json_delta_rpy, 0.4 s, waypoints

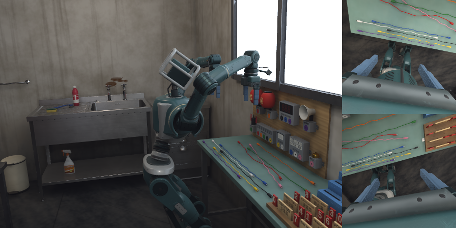R 352 -328 433, 0 0 -100, 0 -100 0, 110. L 285 45 409, 0 0 -100, 0 -100 0, 110. Base. Camera -257 -1760 717, 14 97 -22, 99 -16 -4

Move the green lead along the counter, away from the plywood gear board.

{"right": {"position": {"x": -0.6, "y": 0.5, "z": 0.3}, "rotation": {"roll": 0.0, "pitch": -0.1, "yaw": 0.0}}, "left": {"position": {"x": -0.4, "y": 0.9, "z": -0.1}}, "base": {"forward": 26.6, "left": -36.4, "turn_left": 1.7}}
